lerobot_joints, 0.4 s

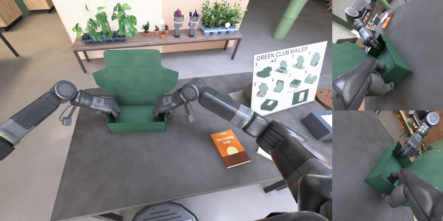R joints 50 32 -55 91 68 -61 -44, 513 -86 41, 25 -5 -97, 14 99 -1, 22, tips 14 30 123, 23 68 124, 7 66 124, -10 42 55, -22 41 51. L joints 62 38 -66 72 103 -61 -84, 546 150 47, 25 -11 -96, 15 99 -7, 11, tips 15 -30 125, 24 -57 126, 6 -57 126, -10 -41 64, -21 -39 60. Torso joints 290. Base. Head -10 48. Camera 87 -15 596, 63 -12 -77, -17 -98 1
{"right_j1.pos": 49.8, "right_j2.pos": 32.2, "right_j3.pos": -55.0, "right_j4.pos": 90.9, "right_j5.pos": 67.5, "right_j6.pos": -60.8, "right_j7.pos": -44.3, "right_grip.pos": 23, "right_thumb_x.pos": 13.7, "right_thumb_y.pos": 29.7, "right_thumb_z.pos": 123.2, "right_index_x.pos": 22.9, "right_index_y.pos": 67.5, "right_index_z.pos": 123.9, "right_middle_x.pos": 6.9, "right_middle_y.pos": 66.4, "right_middle_z.pos": 124.2, "right_ring_x.pos": -9.6, "right_ring_y.pos": 42.0, "right_ring_z.pos": 54.9, "right_little_x.pos": -22.1, "right_little_y.pos": 40.6, "right_little_z.pos": 51.4, "left_j1.pos": 61.6, "left_j2.pos": 37.7, "left_j3.pos": -66.0, "left_j4.pos": 72.3, "left_j5.pos": 103.3, "left_j6.pos": -61.1, "left_j7.pos": -84.0, "left_grip.pos": 12, "left_thumb_x.pos": 15.4, "left_thumb_y.pos": -30.5, "left_thumb_z.pos": 124.5, "left_index_x.pos": 24.3, "left_index_y.pos": -57.3, "left_index_z.pos": 125.7, "left_middle_x.pos": 5.9, "left_middle_y.pos": -56.6, "left_middle_z.pos": 125.9, "left_ring_x.pos": -10.5, "left_ring_y.pos": -40.8, "left_ring_z.pos": 64.4, "left_little_x.pos": -21.2, "left_little_y.pos": -39.3, "left_little_z.pos": 59.7, "t1.pos": 290.2, "forward.pos": 0.0, "left.pos": 0.0, "turn_left.pos": 0.0, "pan.pos": -10.0, "tilt.pos": 48.0}

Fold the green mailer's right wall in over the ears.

{"right_j1.pos": 49.8, "right_j2.pos": 31.8, "right_j3.pos": -55.2, "right_j4.pos": 89.7, "right_j5.pos": 67.8, "right_j6.pos": -61.0, "right_j7.pos": -44.8, "right_grip.pos": 34, "right_thumb_x.pos": 14.7, "right_thumb_y.pos": 22.7, "right_thumb_z.pos": 124.2, "right_index_x.pos": 23.9, "right_index_y.pos": 69.5, "right_index_z.pos": 124.9, "right_middle_x.pos": 6.9, "right_middle_y.pos": 69.7, "right_middle_z.pos": 124.5, "right_ring_x.pos": -10.7, "right_ring_y.pos": 40.8, "right_ring_z.pos": 68.9, "right_little_x.pos": -21.7, "right_little_y.pos": 39.5, "right_little_z.pos": 57.3, "left_j1.pos": 62.2, "left_j2.pos": 35.7, "left_j3.pos": -68.7, "left_j4.pos": 70.2, "left_j5.pos": 99.3, "left_j6.pos": -61.3, "left_j7.pos": -82.0, "left_grip.pos": 0, "left_thumb_x.pos": 16.4, "left_thumb_y.pos": -46.2, "left_thumb_z.pos": 119.1, "left_index_x.pos": 22.6, "left_index_y.pos": -47.9, "left_index_z.pos": 122.4, "left_middle_x.pos": 5.9, "left_middle_y.pos": -47.4, "left_middle_z.pos": 121.5, "left_ring_x.pos": -10.5, "left_ring_y.pos": -40.7, "left_ring_z.pos": 63.6, "left_little_x.pos": -21.3, "left_little_y.pos": -39.3, "left_little_z.pos": 57.6, "t1.pos": 289.6, "forward.pos": -0.2, "left.pos": -0.1, "turn_left.pos": 0.0, "pan.pos": -10.0, "tilt.pos": 48.0}
